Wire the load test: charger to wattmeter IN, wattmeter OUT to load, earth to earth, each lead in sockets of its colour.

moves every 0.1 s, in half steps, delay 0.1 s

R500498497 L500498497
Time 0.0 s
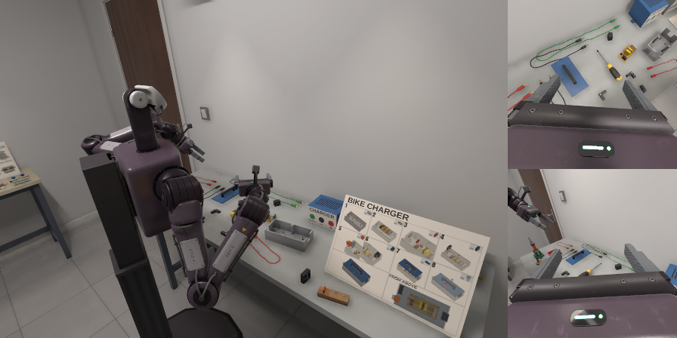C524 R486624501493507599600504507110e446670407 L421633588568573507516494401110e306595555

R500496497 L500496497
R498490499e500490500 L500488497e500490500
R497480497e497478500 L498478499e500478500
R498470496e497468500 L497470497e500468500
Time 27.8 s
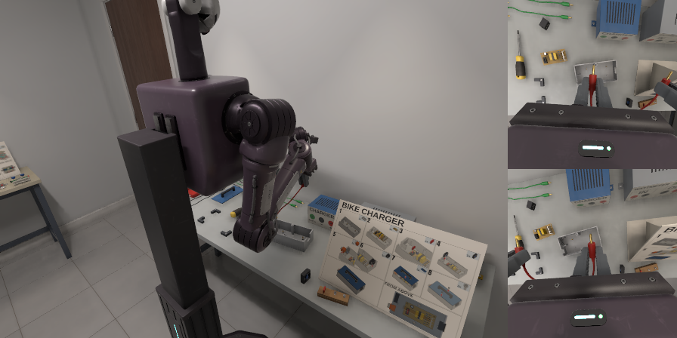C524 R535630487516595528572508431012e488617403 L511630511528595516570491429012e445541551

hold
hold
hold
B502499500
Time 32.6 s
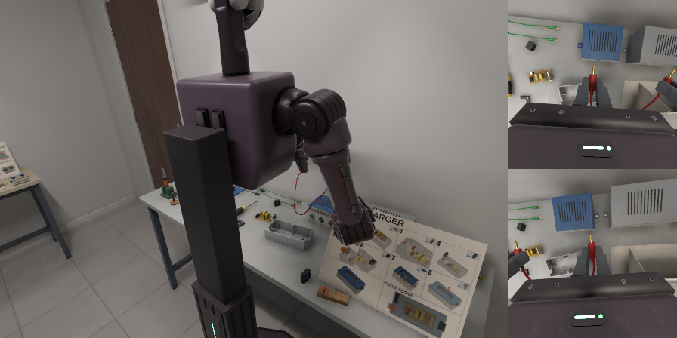C524 R568630495517595528575506434012e552615399 L542631518526595519573494432012e471541552

R594534510496502486500e474506517 L580532514507498504500
R589550492497500485500e487502497 L574548497506498502500
R573564471497500482500e491502471 L556564477
R559572456496500480500e496498452 L540574463502500501500
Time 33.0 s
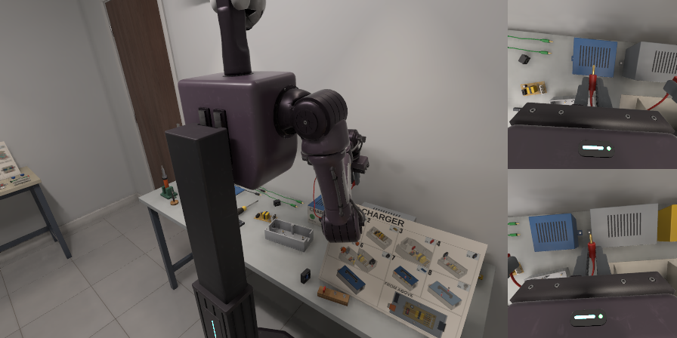C524 R589640496526593524574496433012e546617403 L560640520522594524574499433012e487545545

R546576450496500483500e507492443 L527576460
R536572452497500485500e519486445 L520570462
R527556463498500487500e527486457 L513556469498500499500
R518538473498498493500e528486471 L509538481
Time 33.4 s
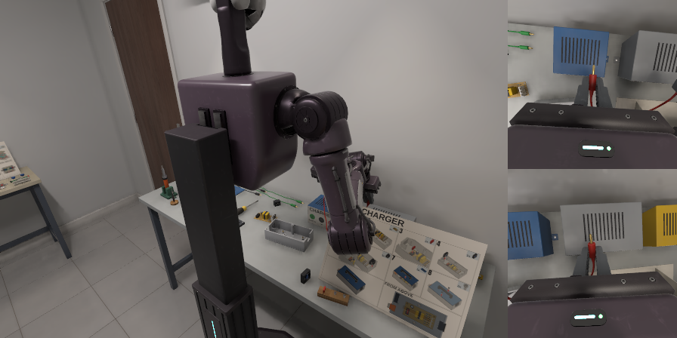C524 R599657485538590521573485433012e547615390 L566656512521595525574501433012e498555536

R508518488498498496500e516492487 L502518491
R500504497e503500503
Re500502506
hold
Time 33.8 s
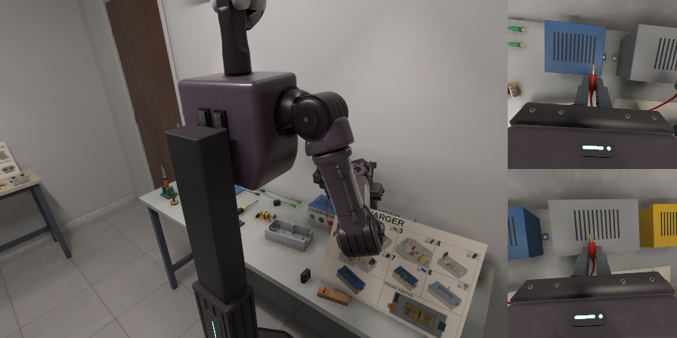C524 R601660483540589521573483434012e551613385 L567660510522595524574500433012e500559533

hold
hold
L498500499
Re506500505
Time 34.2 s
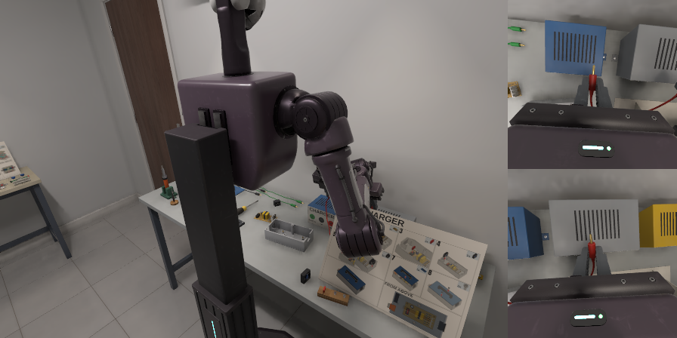C524 R601660483540589521573483434012e551613385 L567660510522595524574500433012e500559533

Re519494503
R497498500500500500500e527492502
Re530490505
Re532490506
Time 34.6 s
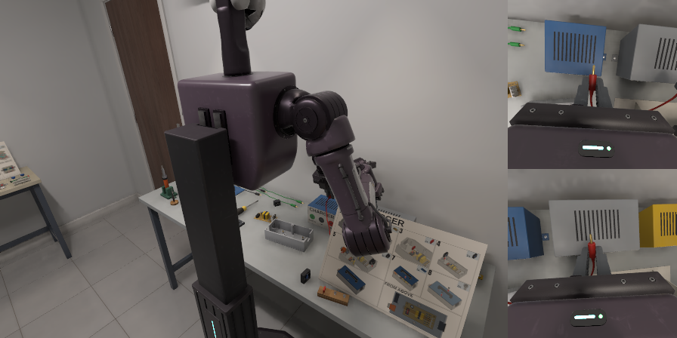C524 R601660483540589521573483434012e555612385 L567660510522595524574500433012e500559533

Re535488509
Re536486510
Re539484513
Re544482514
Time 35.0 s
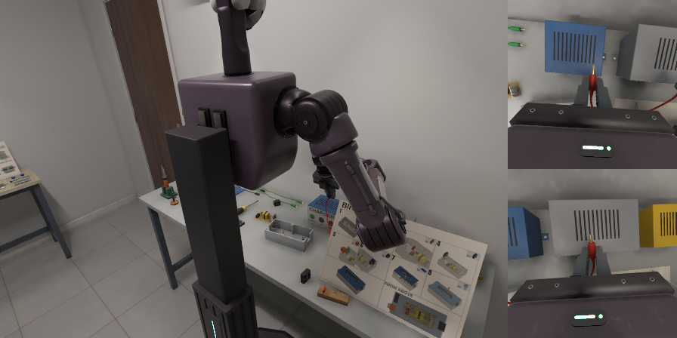C524 R601660483540589521573483434012e563609385 L567660510522595524574500433012e500559533

Re545478515
R497498500e548472518
Re552468519
Re552464519
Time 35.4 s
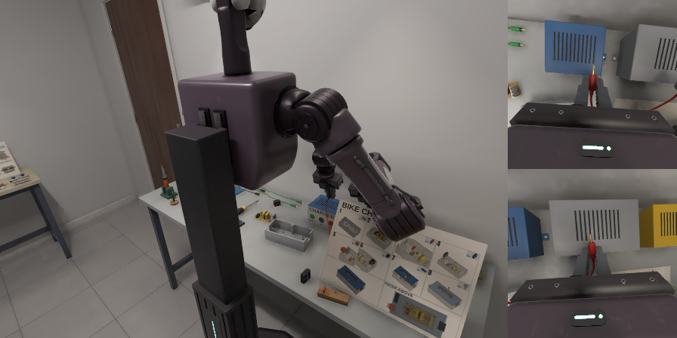C524 R601660483540589521573483434012e573603387 L567660510522595524574500433012e500559533

Re551460520
Re553454522
Re549454523
Re544452525
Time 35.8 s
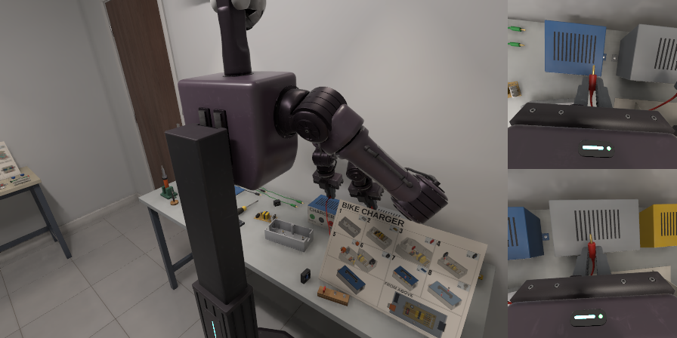C524 R601660483540589521573483434012e585594391 L567660510522595524574500433012e500559533

Re543450527
Re539450528
Re533452529
Re529452530
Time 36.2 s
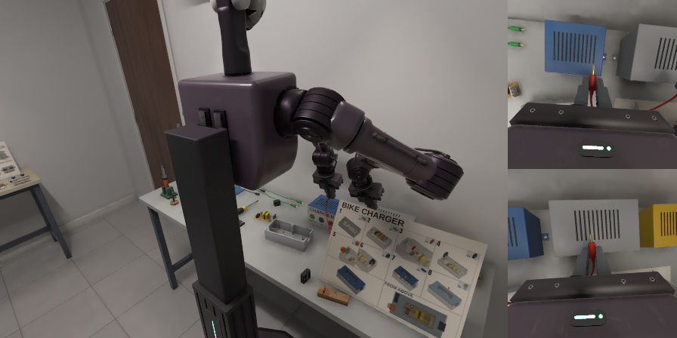C524 R601660483540589521573483434012e595582395 L567660510522595524574500433012e500559533

Re528450532
Re522456530
hold
hold
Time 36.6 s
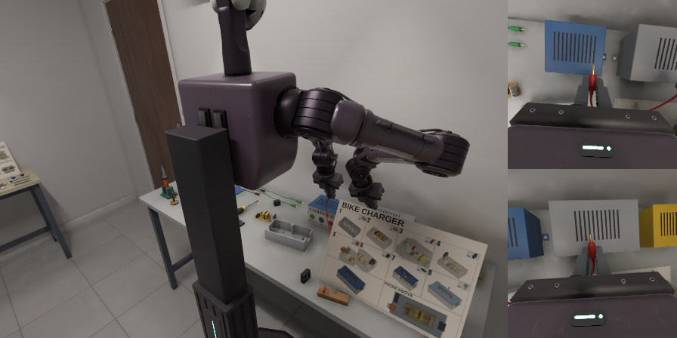C524 R601660483540589521573483434011e601572401 L567660510522595524574500433012e500559533

hold
hold
R489506485494502510500 L486518488497500503500
R479514469487504521500 L474540478496500505500
R474526457481504528500e501498508 L470562471495502503500
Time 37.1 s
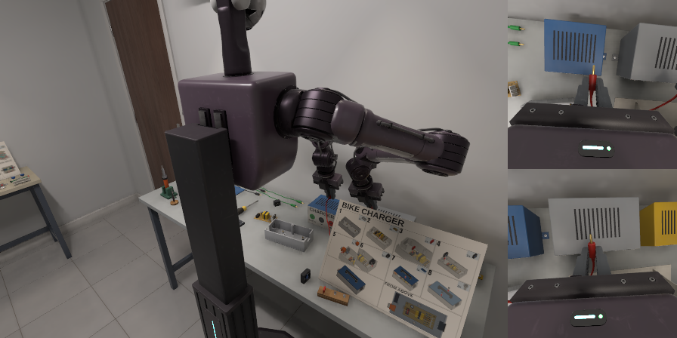C524 R600661482537591519573484434011e601571402 L566662509521595523574500433012e500560532

R471534451477504533500 L469574468495502503500
R473544461478504529500 L476576476495500503500
R481552476482504521500 L486572485
R489556488487502515500 L491570495
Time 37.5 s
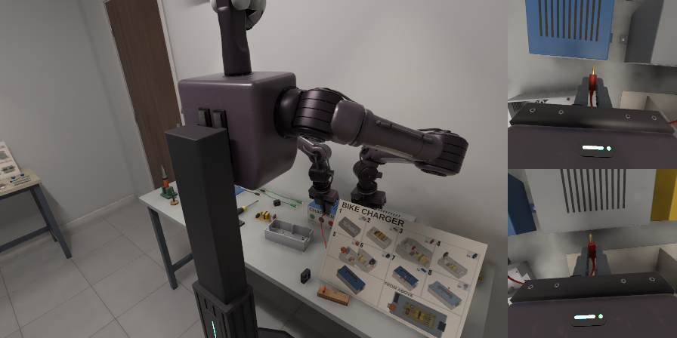C524 R595669473516599503574490433011e600572403 L560677503518596520574500433012e499569529

R495554496491500511500 L496568499
R497544497493500505500 L497556500500500500500
R498530499496500502500 L496542499
R496514499 L497522497
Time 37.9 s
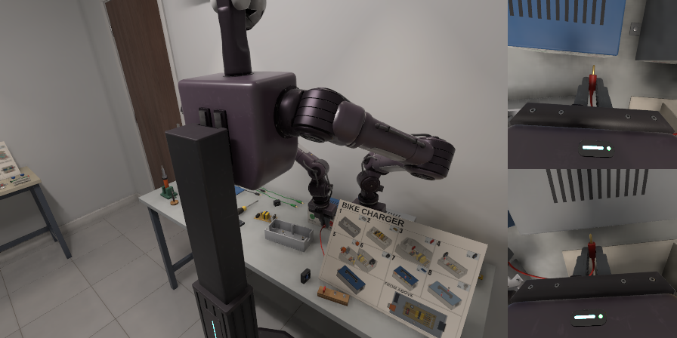C524 R594681471507600495574491433011e598577409 L560692503517597519574500433012e500577523

R496502499
hold
hold
hold
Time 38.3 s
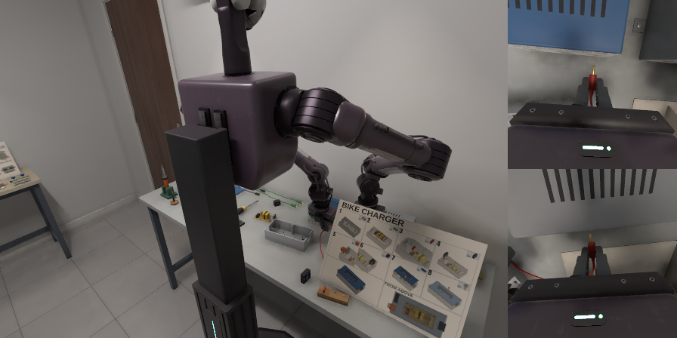C524 R594683471506600494574491433011e597578410 L560695502517597519574500433012e500579521

hold
R497498500 L497498503
hold
R497498500
hold
R497498500
hold
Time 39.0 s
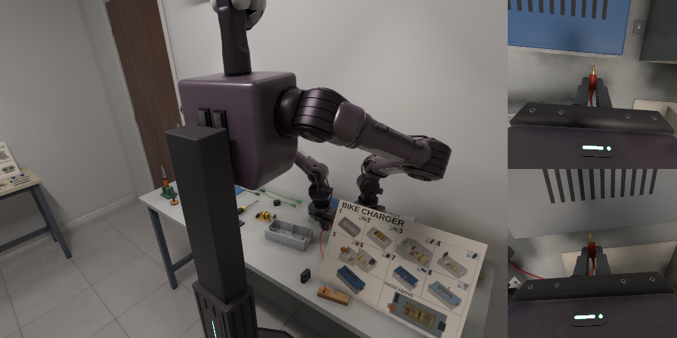C524 R594683471507600494574491433011e597578410 L560695503517597519574500433012e500579522

L499498502
L502498504
L505498507
L506500508
L505500507
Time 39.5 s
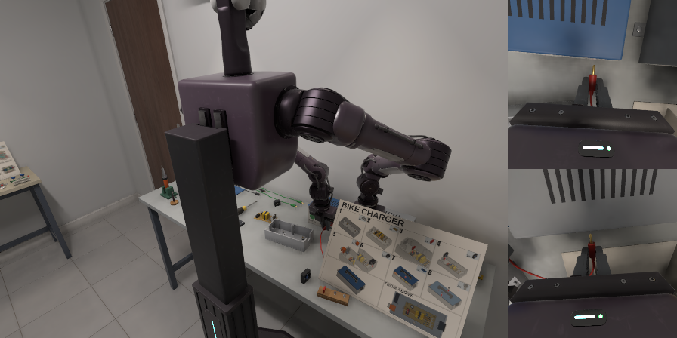C524 R594683471507600494574491433011e597578410 L561695504517597519574500433012e500579521

L505498507
L503498508
L503498508
L503498508
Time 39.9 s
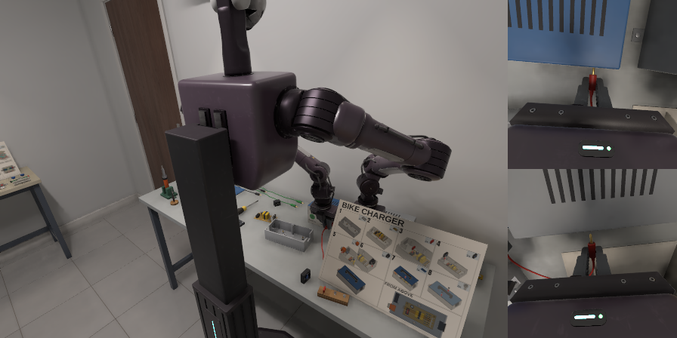C524 R594683471507600494574491433011e597578410 L562696505517597519574500433012e500579521

L505498510
L506496511
L507496514
L510498516
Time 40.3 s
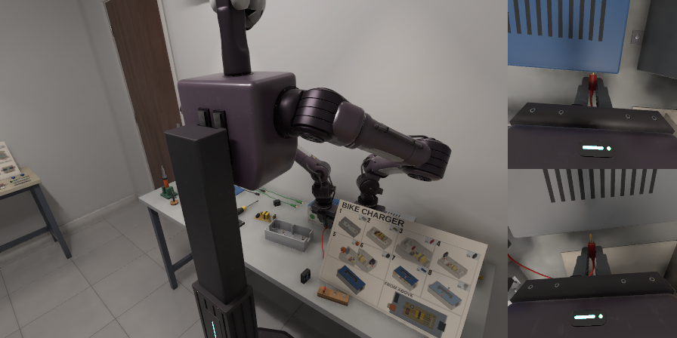C524 R594683471507600494574491433011e597578410 L563696506517597518574500433012e501579520

L510498516
L510498516
L514498520
L517498523
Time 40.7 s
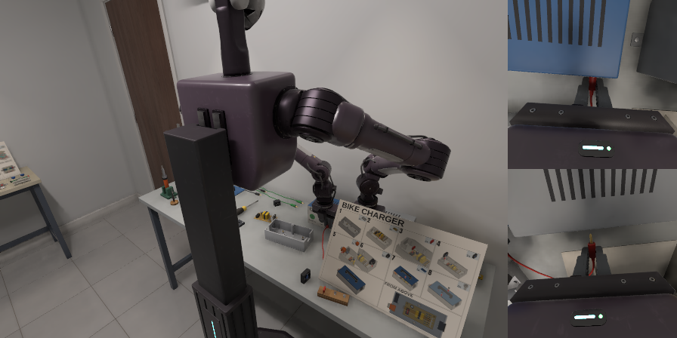C524 R593683471507600494574491433011e597578410 L564696507516597518574500432012e501579519

L517498526
L521498528
L524498531
L522498530
